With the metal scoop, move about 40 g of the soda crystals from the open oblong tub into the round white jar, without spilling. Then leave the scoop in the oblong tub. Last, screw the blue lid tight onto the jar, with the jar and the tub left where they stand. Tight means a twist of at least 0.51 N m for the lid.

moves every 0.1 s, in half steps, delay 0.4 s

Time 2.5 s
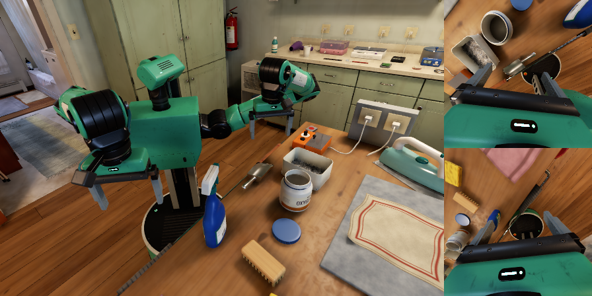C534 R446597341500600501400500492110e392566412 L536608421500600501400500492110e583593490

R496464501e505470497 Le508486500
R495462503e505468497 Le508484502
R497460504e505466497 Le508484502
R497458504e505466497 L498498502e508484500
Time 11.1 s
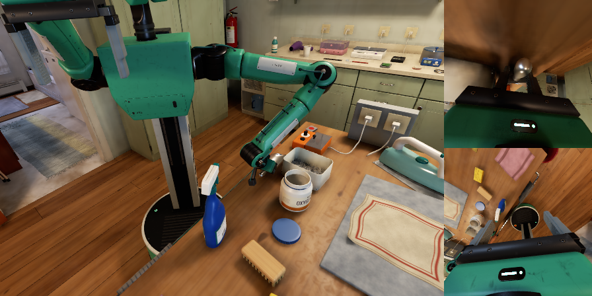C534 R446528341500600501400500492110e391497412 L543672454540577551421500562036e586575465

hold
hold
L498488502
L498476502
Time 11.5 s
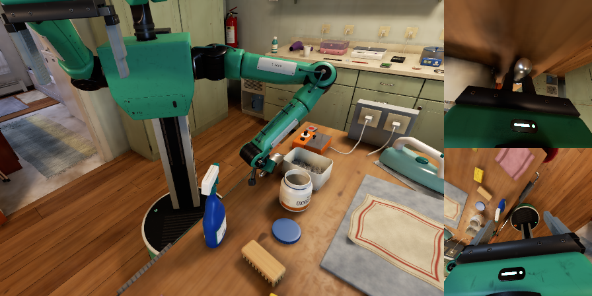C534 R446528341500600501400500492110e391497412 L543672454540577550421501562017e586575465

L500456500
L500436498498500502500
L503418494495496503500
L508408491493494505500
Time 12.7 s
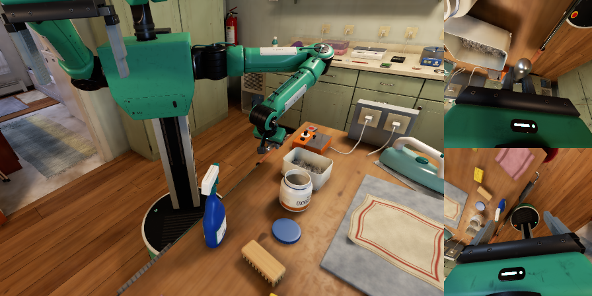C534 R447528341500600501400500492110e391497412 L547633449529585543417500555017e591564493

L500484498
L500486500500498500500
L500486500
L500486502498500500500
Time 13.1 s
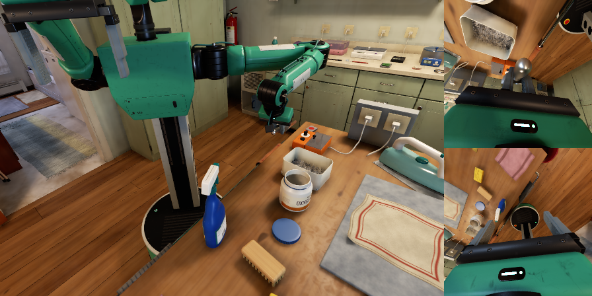C534 R446528341500600501400500492110e391497412 L550619447525588540415501552017e591563499

L498486500498500500500
L498484500
L500484500498498502500e502498500
L500486500e502498502
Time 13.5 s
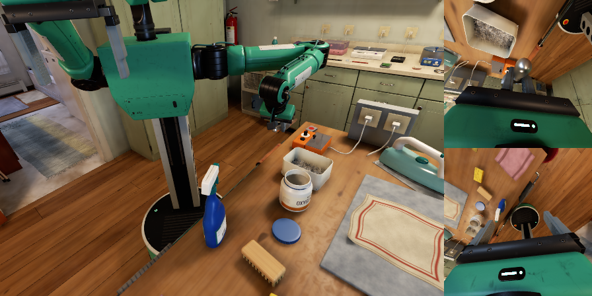C534 R447528341499600501400500492110e391497412 L550616446524588540414501551017e591563500

L500486500e502498500
Re507508495 L500486500e500482498
L500486500e500480500
Re509510498 L500482500500498500500e500478500
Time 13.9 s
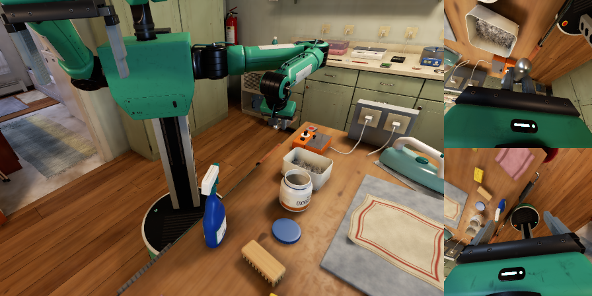C534 R447528341500600501400500492110e391497412 L550614446523589539414501551017e591563501

L498480498498498500500
L498476498
L501468496496498501500
L510448492491494504500e496468520
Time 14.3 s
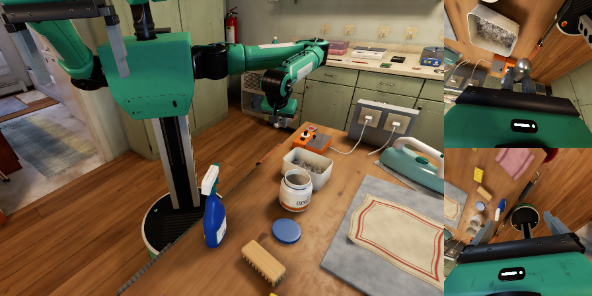C534 R446528341500600501400500492110e391497412 L551612446523589539414500550017e591561501

L519424485484490507500e495456536
L531420479475484511500e487440555
L542430474466478516500e477426575
L550442471458474516500e467424587
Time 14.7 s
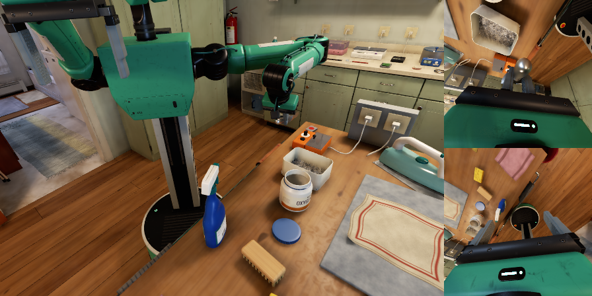C534 R447528341499600501400500492110e391497412 L552606444520591536412501548017e591557503

L554448474455474514500
L553452480453472511500
L550456483451472509500
L545462490452472507500
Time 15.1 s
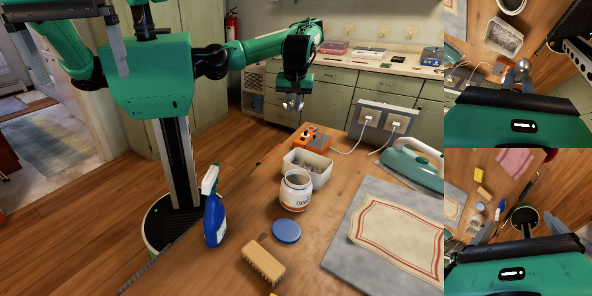C534 R446528341500600501400500492110e391497412 L561591438506599516406500534017e586541519

L540468496452472505500
L535480499455472503500
L528498501457474502500
L522530502464478499500
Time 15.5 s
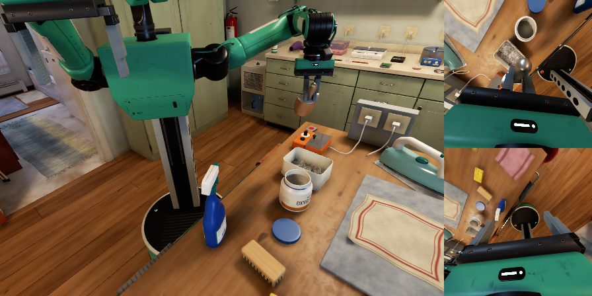C534 R447528341500600501400500492110e392498412 L572582434499598481401501513017e577536538

L515560505470482498500
L509582504474484497500
L506590503476486495500
L503592505476488495500e489512516
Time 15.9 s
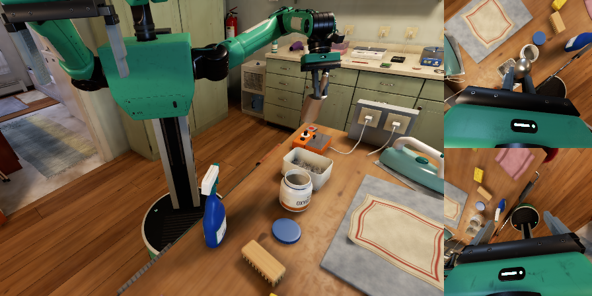C534 R446528341500600501400500492110e392498412 L579583433504587451400501494017e568539553

L501588506478488496500e496520511
L497568506484490497500e503524505
L495544503490494498500e506524501
L496522501
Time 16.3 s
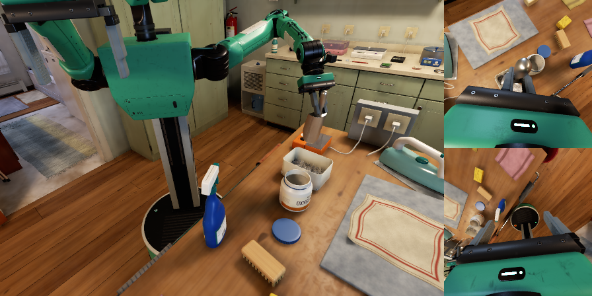C534 R447528341500600501400500492110e392498412 L581601434512576436401501483017e563541560

hold
hold
hold
L499516504
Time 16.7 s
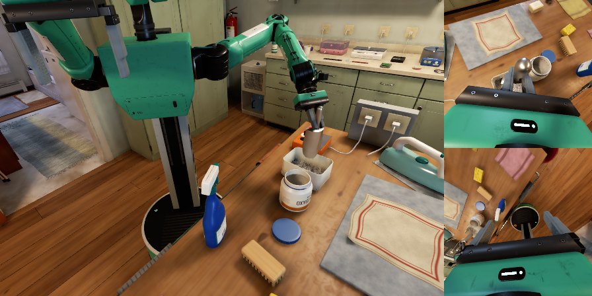C534 R447528341499600501400500492110e392498412 L581612434516570431402500478017e564546561

L499538504
L498564502498500498500
L498582502e518562491
L497580504e513566494
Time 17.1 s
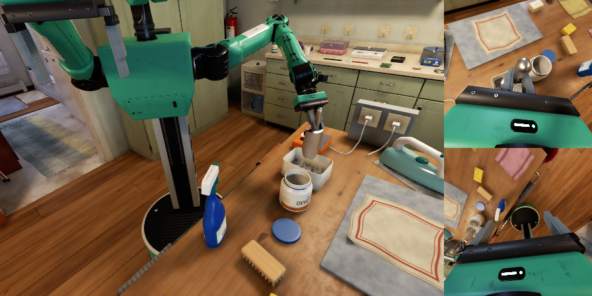C534 R446528341500600501400500492110e392498412 L581614434516571431402501478017e564546561

Re504504499 L497568506e509550494
L494548511500500498500e504530499
L493530515
L491516527
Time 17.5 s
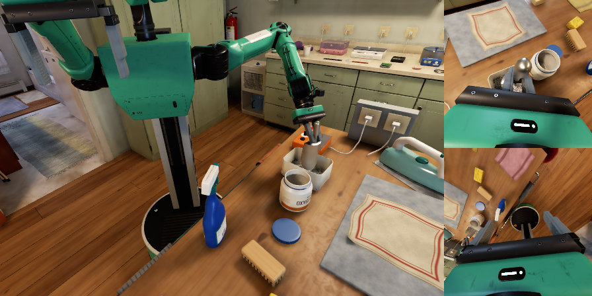C534 R447528341500600501400500492110e392498412 L581630434517570430402501478017e567557559

L491510537
L489506545506498503500
L492502543509498504500
L493500527518500503500
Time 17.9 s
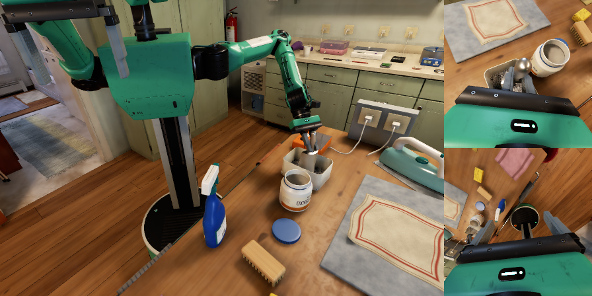C534 R446528341500600501400500492110e392498412 L580637437517569430402502478017e566562561

L496500509529500506500
L502504490537500507500
L504504478541500510500e560464412
L503498472539500510500e555484419
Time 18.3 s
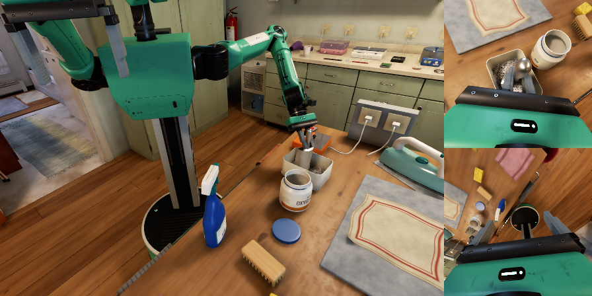C534 R446528341500600501400500492110e392498412 L579638444517573434403502478017e563555563

L503490474535500507500
L503476474529500506500
L503464472526498505500
L506456469522500504500
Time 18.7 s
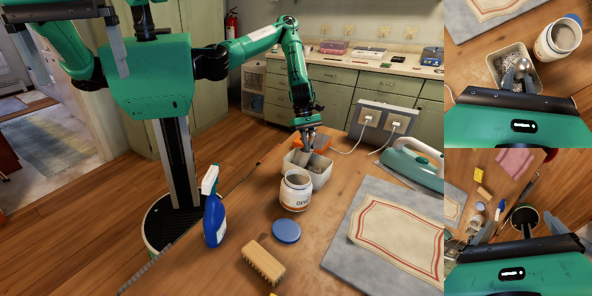C534 R447528341499600501400500492110e392498412 L580639440511590457402502478017e575546547

L507454463519500506500
L510454459517500505500
L510456459518500503500
L508460461518504502500
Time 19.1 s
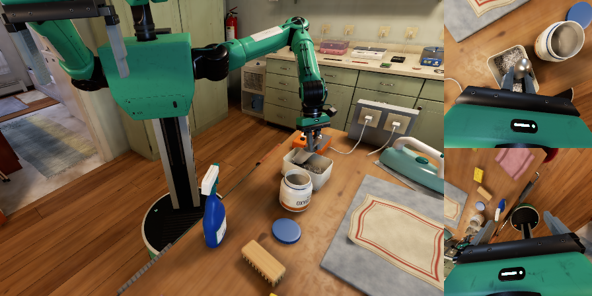C534 R446528341500600501400500492110e391498412 L581633434507597476402502478017e581547535

L499470461520508500500
L487486465525516499500
L474502466529526498500
L467510471529530496500
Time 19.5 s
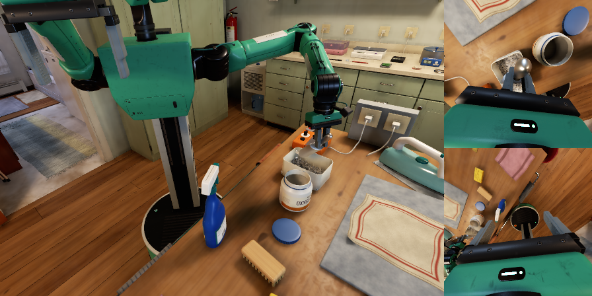C534 R447528341499600501400500492110e392498412 L584624425504599489402502480017e586552523

L466514475529530496500
L465514479529532496500
L462516484531532496500
L462518488531532496500
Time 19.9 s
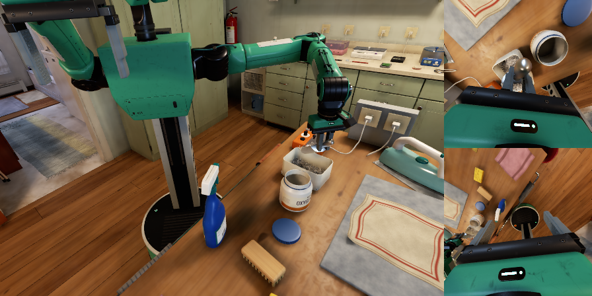C534 R447528341499600501400500492110e391498412 L579624417505599509400506498017e591560505

L461520490531530496500e493534421
L462520495529530496500e490528427
L464518497527530495500
L471514502523524496500
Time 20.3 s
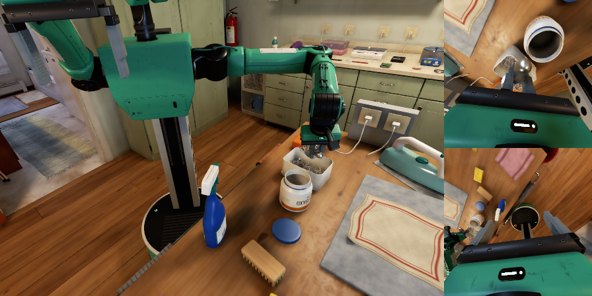C534 R447528341499600501400500492110e391497412 L572628413513595529403506523017e591568487

L479508502517516497500
L489502502508508500500
L495498503
hold
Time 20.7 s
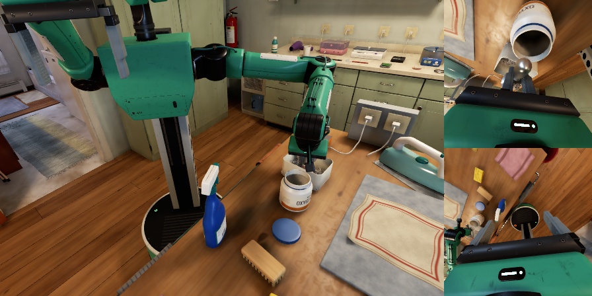C534 R446528341500600501400500492110e391497412 L565633412523587543410502543017e589574474

hold
hold
hold
hold
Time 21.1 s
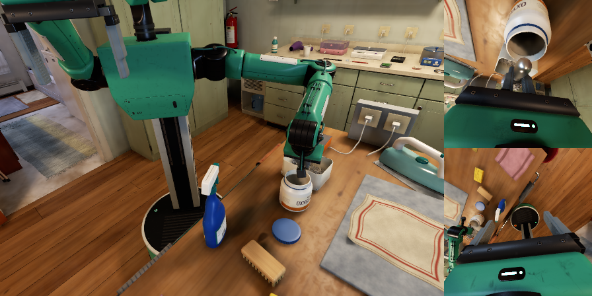C534 R447528341500600501400500492110e391497412 L564633412525586545412501547017e588575472

hold
hold
hold
L492496498500502498500
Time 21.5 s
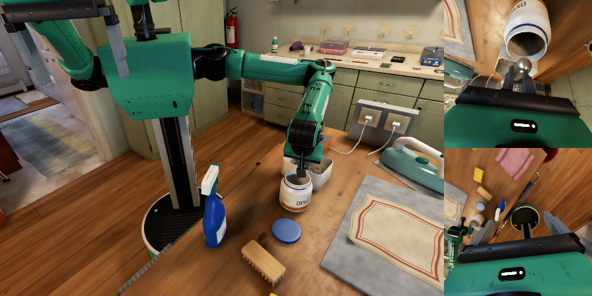C534 R446528341500600501400500492110e391497412 L564633412525586545412501547017e588575472

L487494495500506498500
L478492489500510498500e495494475
L469488482500512498500e491490462
L461484470500512498500e487492451
L455484459500510498500e483488440
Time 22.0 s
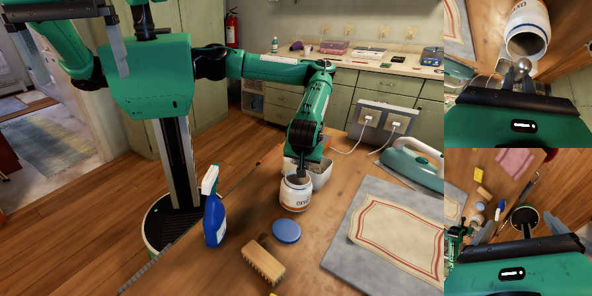C534 R447528341500600501400500492110e391497412 L563633412526585545412501548017e588575471

L448486451498512500500e478492435
L441488446498516500500e473494429
L435492445498520502500e468480422
L432496442498522502500e466464422
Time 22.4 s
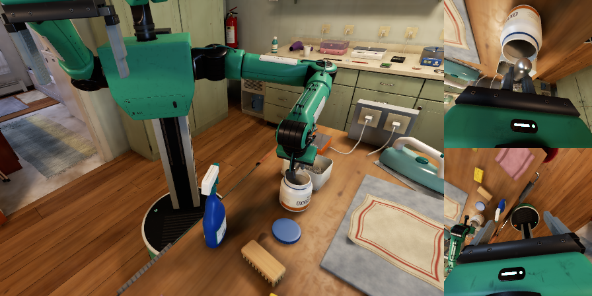C534 R447528341500600501400500492110e391497412 L557631407530585543417502555017e585573462

L435494445495520503500e465462430
L442488452491518506500e472458448
L463480470483514515500e495458493
L482468488475510526500e523474539
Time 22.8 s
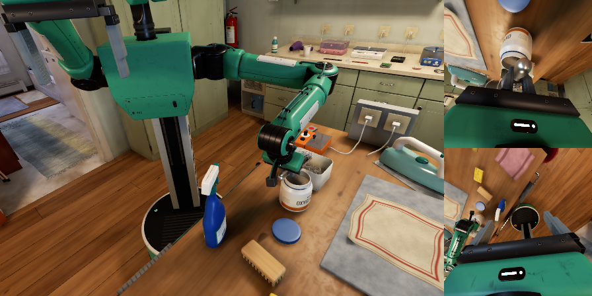C534 R447528341500600501400500492110e392498412 L544630395535586538424502565017e579568446

L501458506469504535500e543492580
L511456514464500538500
L519458520464500538500
L520460524464500538500
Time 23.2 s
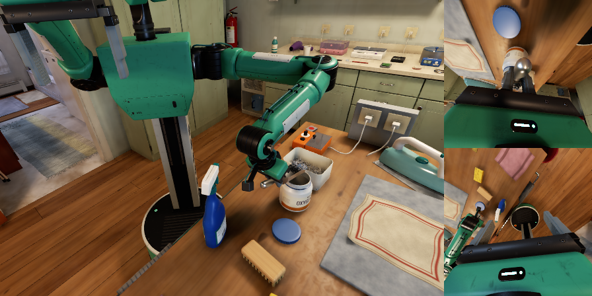C534 R446528341500600501400500492110e391497413 L534628386532592525432503574017e578560444

L524464525464500538500
L527468530466500538500
L532472535466502538500
L535476538466502538500
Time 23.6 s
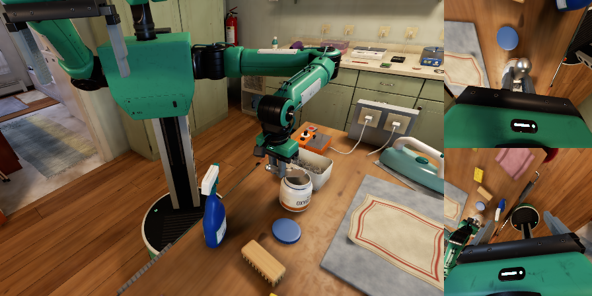C534 R447528341499600501400500492110e391497413 L537619388504600500432503574017e588561470

L539478540466500538500
R495498503 L539480540466500536500
L541486543464500536500e476508611
Re511514496 L544490543464500536500e474516599
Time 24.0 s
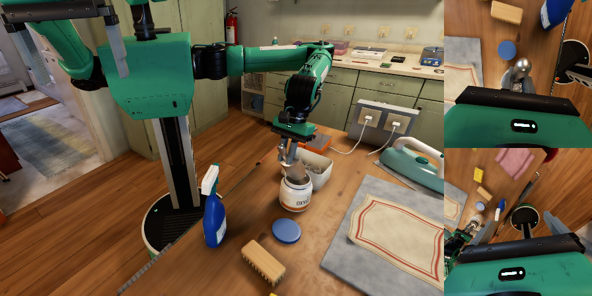C534 R447528341500600501400500492110e391497412 L544613394475593474432502573017e591562499

L546494546466500536500e471528586
L546500546466502536500e472538570
L544506545466502538500e472552558
L541510543464500538500e476554540
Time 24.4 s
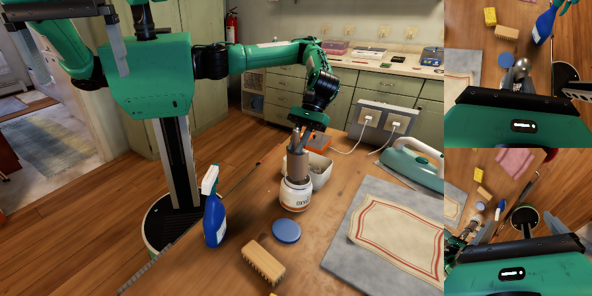C534 R446528341500600501400500492110e392498412 L553610403452573452431502572017e586564525

L539516540464500536500e476566530
L535518538469500533500e474584519
L525514527477500524500e478576508
L513508517485500515500e483556503
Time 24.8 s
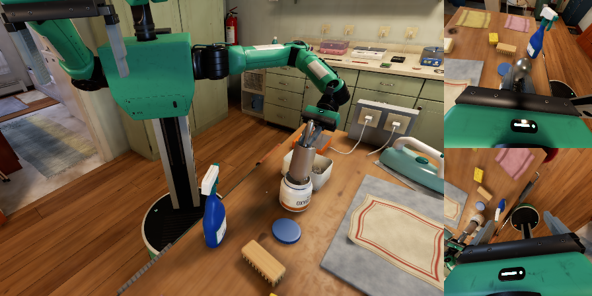C534 R447528341500600501400500492110e391498412 L563611412435543438431500572017e580574538

L501500506495500505500e493530496
L494494501502500498500e499510496
L490490498505500493500e501504496
L491488496505500493500e503502494
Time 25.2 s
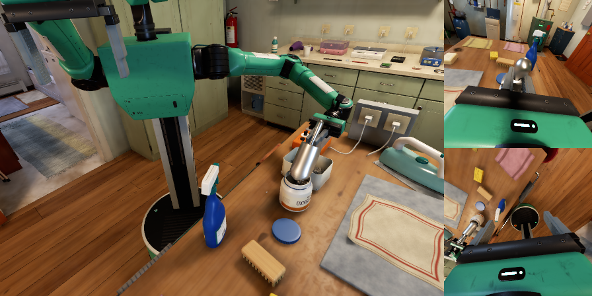C534 R447528341499600501400500492110e391498412 L570615418429515431431500572017e575589542

L487482491508500491500e505496493
L484476489511500488500e510484492
L477464483516500483500e516464489
L472454478521500478500e523448484
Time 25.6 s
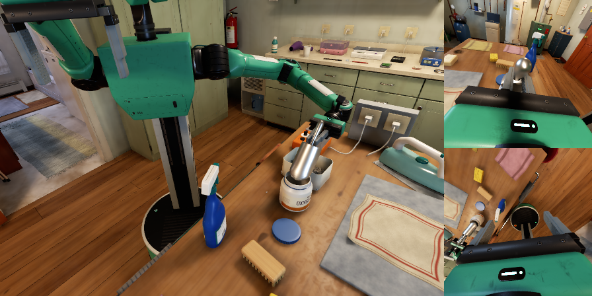C534 R446528341500600501400500492110e391498412 L570614418429517432431500572017e575591542

L471454480521496478500e522446482
L478460486520490480500e514456491
L499474504519476485500e497470516
L518486522518464491500e484464540
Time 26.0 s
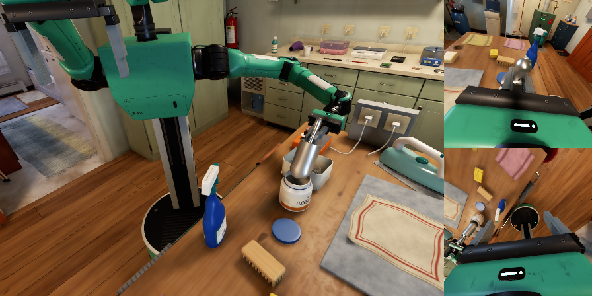C534 R447528341499600501400500492110e391498412 L566608415432531434431500572017e578584540

L530496534515454495500e473460556
L535500539515450495500e468456557
L537502538513448496500e468456551
L540506534513446496500e473442542
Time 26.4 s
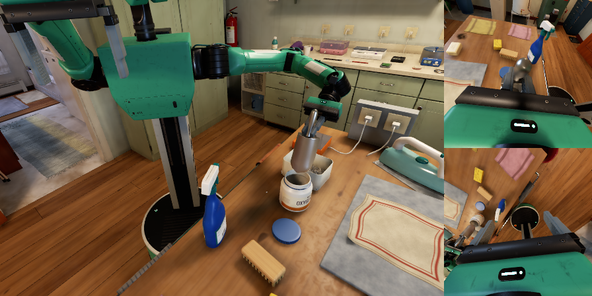C534 R446528341500600501400500492110e392498412 L564602413445550433422499563017e577575544

L542516533515446495500e478430530
Re505504497 L544524533515448495500e485424515
L543528531513448496500e491430502
L539528528513452496500e499452494
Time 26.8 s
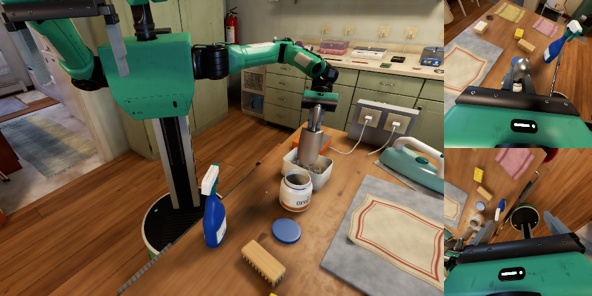C534 R446528341500600501400500492110e392498412 L572603420474559424405497530017e570565555

L530524522511462498500
L524514515506474499500
L511506508502486498500
L501500504
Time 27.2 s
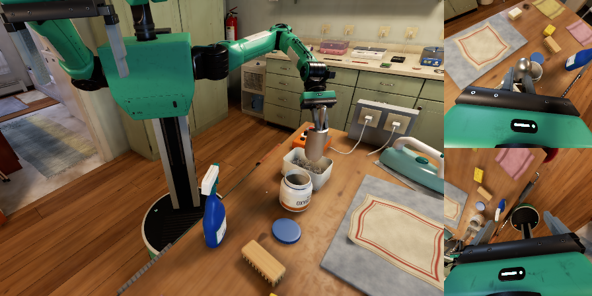C534 R446528341500600501400500492110e392498412 L582609427506568427400499492017e568551557

hold
hold
hold
hold
